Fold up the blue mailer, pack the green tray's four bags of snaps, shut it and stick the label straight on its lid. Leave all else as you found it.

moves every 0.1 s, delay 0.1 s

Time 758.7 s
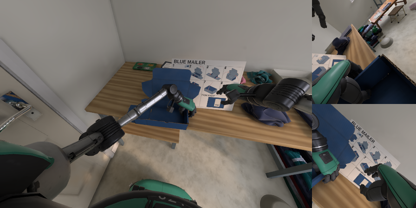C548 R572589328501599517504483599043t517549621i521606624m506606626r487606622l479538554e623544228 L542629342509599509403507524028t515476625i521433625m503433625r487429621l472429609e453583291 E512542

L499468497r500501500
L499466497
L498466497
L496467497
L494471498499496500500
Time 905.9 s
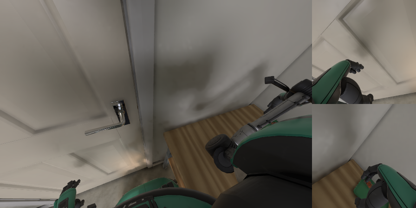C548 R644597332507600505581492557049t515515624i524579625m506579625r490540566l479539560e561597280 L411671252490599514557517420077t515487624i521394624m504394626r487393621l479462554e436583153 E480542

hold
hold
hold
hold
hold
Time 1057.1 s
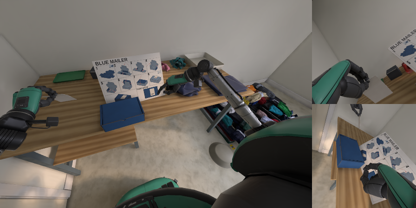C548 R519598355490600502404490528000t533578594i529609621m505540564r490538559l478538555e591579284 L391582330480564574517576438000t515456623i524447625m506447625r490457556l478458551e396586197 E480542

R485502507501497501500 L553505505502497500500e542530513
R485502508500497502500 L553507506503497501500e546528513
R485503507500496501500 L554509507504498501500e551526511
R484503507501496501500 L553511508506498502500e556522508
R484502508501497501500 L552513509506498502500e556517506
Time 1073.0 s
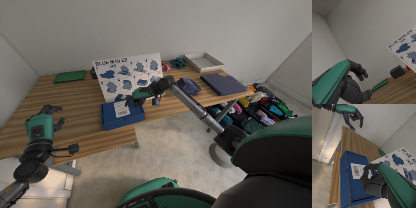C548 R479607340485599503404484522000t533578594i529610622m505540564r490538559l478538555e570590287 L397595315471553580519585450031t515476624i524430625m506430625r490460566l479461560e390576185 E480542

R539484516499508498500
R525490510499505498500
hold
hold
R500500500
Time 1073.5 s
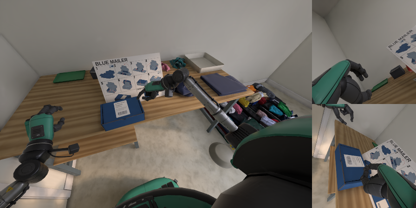C548 R492602346487599504406487531000t533578594i529610622m505540564r490538559l478538555e579587286 L397595315471553579519585450031t515476624i524430625m506430625r490460566l479461560e390576185 E480542

hold
hold
hold
L501500499
hold
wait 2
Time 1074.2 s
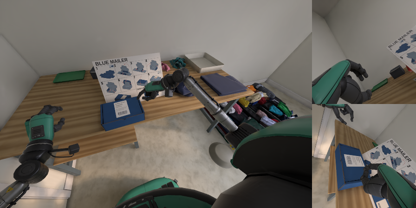C548 R492602346488599504406487531000t533578594i529610622m505540564r490538559l478538555e579587286 L397595315471553579519585450031t515476624i524430625m506430625r490460566l479461560e391576184 E480542

R517493507500504499500
R534487514500507499500
R543483518500509498500 L500499500
R543483517499509498500
R542483517499509498500
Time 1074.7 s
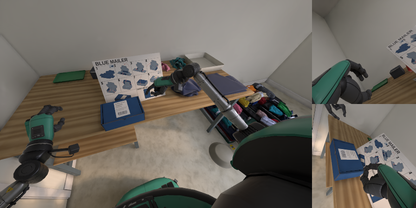C548 R505597351490599505409489540000t533578594i529610622m505540564r490538559l478538555e585584285 L397595315471553580519585450031t515476624i524430625m506430625r490460566l479461560e390576184 E480542

R538485516499509498500
R524490511
R510496504
hold
hold
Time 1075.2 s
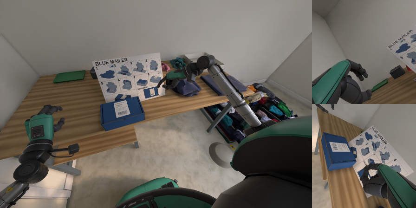C548 R518592357492600504413491549000t533578594i529610622m505540564r490538559l478538555e591579285 L397595315471553579519585450031t515476624i524430625m506430625r490460566l479461560e390576184 E480542

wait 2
Rt500498502
Rt499485516i498499501m500498512r500498504l500499501
Rt493456530i495498502m500511540r499499529l502496514
Rt487429528i493497503m499542557r498526557l500506540
Rt486429513m499565545r497563555l495540551
Rt488451499m499554519r498563531l492571530
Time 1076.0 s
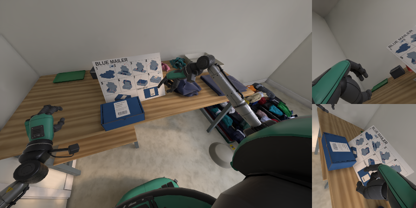C548 R518592357492600504413491549010t530550619i525609623m505542593r490533578l479533564e591579285 L397595315471553579519585450031t515476624i524430625m506430625r490460566l479461560e390576184 E480542

Rm499528501r499540506l495555507
Rm500510499r500516498l497528494
Rt499497499r500509499l500509496
hold
hold
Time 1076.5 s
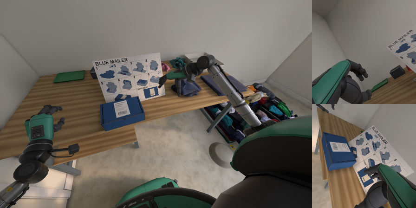C548 R518592357492600504413491549096t515488623i522605625m504606625r488604622l472602603e591579285 L397595315471553579519585450031t515476624i524430625m506430625r490460566l479461560e390576184 E480542

hold
hold
hold
hold
hold
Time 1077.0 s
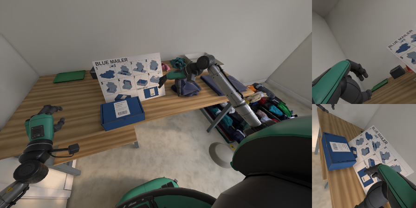C548 R518592357492600504413491549096t515488623i522605625m504606625r487607622l472604603e591579285 L397595315471553579519585450031t515476624i524430625m506430625r490460566l479461560e390576184 E480542

hold
hold
hold
hold
hold
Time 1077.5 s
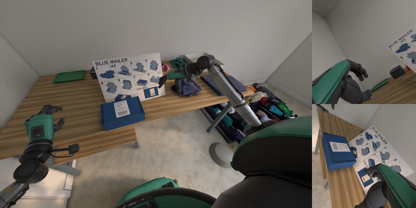C548 R518592357492600504413491549096t515488623i522605625m504606625r487607622l472604603e591579285 L397595315471553579519585450031t515476624i524430625m506430625r490460566l479461560e390576184 E480542

done
